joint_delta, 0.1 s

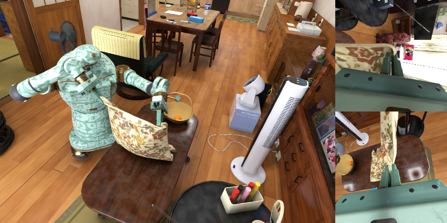R joints 142 21 -69 93 125 -98 65, 624 18 984, 41 49 -77, 70 -71 -7, 3. L joints 118 26 -39 60 83 -80 -91, 883 227 976, 81 -37 -45, 25 -49 84, 5. Torso joints 12. Camera 1501 -81 1598, -69 38 -62, 42 90 9

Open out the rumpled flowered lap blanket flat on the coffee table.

R499500500501500500500497 L498501500503500500502495
